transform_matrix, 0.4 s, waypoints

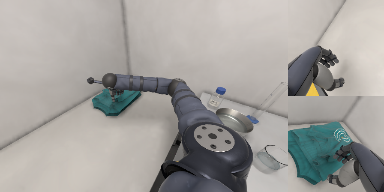R 605 -337 977, 15 3 -99, 63 -77 7, 46, tips 14 17 124, 21 77 125, 4 77 126, -13 78 122, -28 79 110. L 392 356 983, 0 0 -100, -92 38 0, 43, tips 15 -18 124, 21 -75 125, 4 -76 125, -12 -76 122, -28 -78 110. Base. Head -48 38. Camera 108 -64 1401, 53 -59 -62, -74 -67 0
right matrix: 0.760 0.633 0.149 0.605 0.636 -0.771 0.034 -0.337 0.136 0.069 -0.988 0.977; gripper: 0.046; thumb: 0.014 0.017 0.124; index: 0.021 0.077 0.125; middle: 0.004 0.077 0.126; ring: -0.013 0.078 0.122; little: -0.028 0.079 0.110
left matrix: -0.384 -0.923 -0.001 0.392 -0.923 0.384 0.002 0.356 -0.001 0.002 -1.000 0.983; gripper: 0.043; thumb: 0.015 -0.018 0.124; index: 0.021 -0.075 0.125; middle: 0.004 -0.076 0.125; ring: -0.012 -0.076 0.122; little: -0.028 -0.078 0.110
base: 0.000 0.000 0.000
head: -0.839 0.663

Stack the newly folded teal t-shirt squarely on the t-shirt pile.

right matrix: 0.711 0.689 0.144 0.628 0.691 -0.722 0.045 -0.293 0.134 0.068 -0.989 0.977; thumb: 0.015 0.016 0.124; index: 0.021 0.076 0.125; ring: -0.013 0.077 0.122
left matrix: -0.391 -0.920 -0.001 0.393 -0.920 0.391 0.002 0.355 -0.001 0.002 -1.000 0.983; middle: 0.004 -0.075 0.125
base: 0.000 0.000 -0.074
